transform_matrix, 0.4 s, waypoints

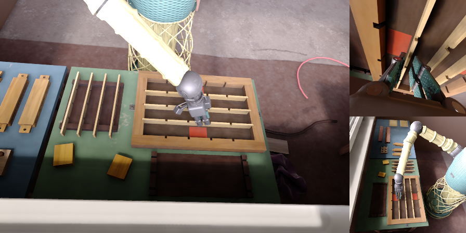R 779 16 54, 8 38 -92, -98 21 0, 20. Camera 1185 -270 836, -48 19 -86, 21 97 10
matrix: -0.191 -0.978 0.085 0.779 -0.901 0.209 0.381 0.016 -0.390 -0.004 -0.921 0.054; gripper: 0.020

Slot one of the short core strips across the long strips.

matrix: -0.104 -0.994 0.040 0.773 -0.933 0.111 0.343 -0.004 -0.346 -0.002 -0.938 0.081
